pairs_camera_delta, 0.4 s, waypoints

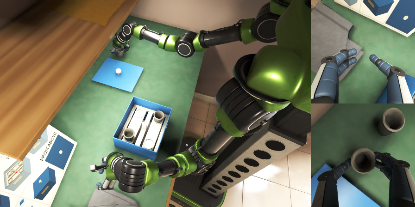R -234 -349 1325, -14 18 97, 87 -44 20, 45, tips 0 -32 146, 12 32 147, -12 30 147. L -202 280 755, -54 57 62, -21 -80 56, 30, tips 0 24 145, 12 -23 147, -12 -23 146. Base. Camera 934, 9 -57 -81

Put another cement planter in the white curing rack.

R: position x=+0 y=+0 z=+0 rotation rx=-0.5 ry=-0.2 rz=+0.1 grip=-17 thumb thumb_x=+0 thumb_y=+11 thumb_z=-2 index index_x=+0 index_y=-8 index_z=-2 middle middle_x=+0 middle_y=-7 middle_z=-1 | L: position x=+0 y=+0 z=+0 rotation rx=-0.3 ry=+0.3 rz=+0.1 grip=-1 thumb thumb_x=+0 thumb_y=-1 thumb_z=+0 index index_x=+0 index_y=+1 index_z=+0 middle middle_x=+0 middle_y=+1 middle_z=+0 | base forward=+0 left=+0 turn_left=+0.0
